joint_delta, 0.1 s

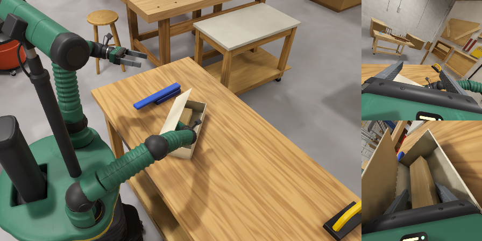R joints -9 67 29 72 58 28 105, 580 253 46, 14 83 -55, 71 -47 -53, 80. L joints 68 6 0 118 81 91 69, 419 396 402, 88 -47 -13, -43 -87 23, 110. Torso joints 643. Base. Camera 209 -863 1223, 22 68 -70, 95 -30 1

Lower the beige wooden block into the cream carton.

R499499499500499500502492 B500500500
